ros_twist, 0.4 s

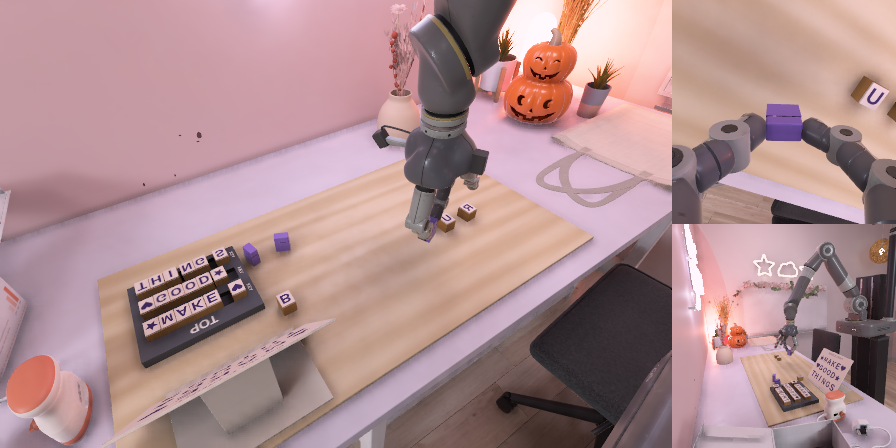R 476 -176 112, 2 -8 -100, 30 -95 9, 24, tips 0 -25 176, 30 108 169, 0 22 178, -30 115 165. Base. Camera 208 214 510, 61 -44 -66, -62 -78 -5

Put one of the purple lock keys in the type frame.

twist: {linear: {x: 0.108, y: 0.218, z: 0.000}, angular: {x: -0.04, y: -0.03, z: 1.01}}
gripper: {position: 0.009}
thumb: {thumb_x: 0.000, thumb_y: 0.000, thumb_z: 0.000}
index: {index_x: 0.000, index_y: 0.000, index_z: 0.000}
middle: {middle_x: 0.000, middle_y: 0.000, middle_z: 0.000}
ring: {ring_x: 0.000, ring_y: 0.000, ring_z: 0.000}
cmd_vel: {linear: {x: 0.000, y: 0.000}, angular: {z: 0.000}}
